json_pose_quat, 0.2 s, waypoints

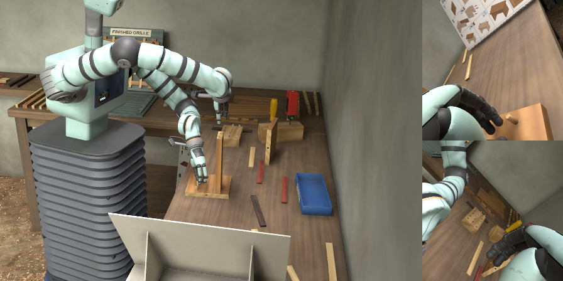R 534 18 284, -2 12 -99, -17 98 12, 45, tips 13 10 104, 18 68 106, 4 67 105. L 471 -23 47, 6 -5 -100, -76 64 -8, 13, tips 11 -29 102, 18 -54 105, 3 -55 105. Base. Camera 1110 -1415 893, -36 84 -41, 92 40 2
{"right": {"position": [0.534, 0.018, 0.284], "rotation": [0.003, 0.086, -0.995, -0.060], "gripper": 0.045, "thumb": [0.013, 0.010, 0.104], "index": [0.018, 0.068, 0.106], "middle": [0.004, 0.067, 0.105]}, "left": {"position": [0.471, -0.023, 0.047], "rotation": [0.016, -0.421, 0.906, -0.035], "gripper": 0.013, "thumb": [0.011, -0.029, 0.102], "index": [0.018, -0.054, 0.105], "middle": [0.003, -0.055, 0.105]}, "base": [0.000, 0.000, 0.000]}

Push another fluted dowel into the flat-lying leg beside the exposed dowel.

{"right": {"position": [0.537, 0.018, 0.283], "rotation": [0.005, 0.086, -0.994, -0.060], "gripper": 0.044, "middle": [0.004, 0.068, 0.105]}, "left": {"position": [0.473, -0.023, 0.032], "rotation": [0.016, -0.422, 0.906, -0.035], "gripper": 0.020, "thumb": [0.014, -0.021, 0.105]}, "base": [0.000, 0.000, -0.001]}
